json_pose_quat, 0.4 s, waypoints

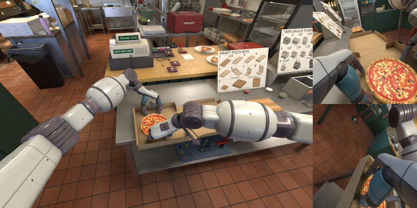R 562 -102 31, 40 2 -91, 0 100 2, 39, tips 21 16 153, 21 98 155, 8 54 91. L 746 -107 31, -37 -2 -93, 0 100 -2, 42, tips 19 -15 153, 21 -101 155, 8 -54 93. Base. Head -11 42. Camera 187 -17 610, 72 -15 -67, -20 -98 0
{"right": {"position": [0.562, -0.102, 0.031], "rotation": [0.207, 0.002, 0.978, 0.011], "gripper": 0.039, "thumb": [0.021, 0.016, 0.153], "index": [0.021, 0.098, 0.155], "middle": [0.008, 0.054, 0.091]}, "left": {"position": [0.746, -0.107, 0.031], "rotation": [0.190, -0.003, -0.982, 0.010], "gripper": 0.042, "thumb": [0.019, -0.015, 0.153], "index": [0.021, -0.101, 0.155], "middle": [0.008, -0.054, 0.093]}, "base": [0.000, 0.000, 0.000], "head": [-0.200, 0.740]}

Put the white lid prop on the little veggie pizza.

{"right": {"position": [0.554, -0.103, 0.099], "rotation": [0.206, 0.003, 0.978, 0.012], "gripper": 0.051, "thumb": [0.021, 0.009, 0.153], "index": [0.021, 0.107, 0.155], "middle": [0.008, 0.054, 0.092]}, "left": {"position": [0.754, -0.107, 0.099], "rotation": [0.190, -0.003, -0.982, 0.012], "gripper": 0.051, "thumb": [0.020, -0.009, 0.153], "index": [0.021, -0.106, 0.154], "middle": [0.009, -0.054, 0.093]}}
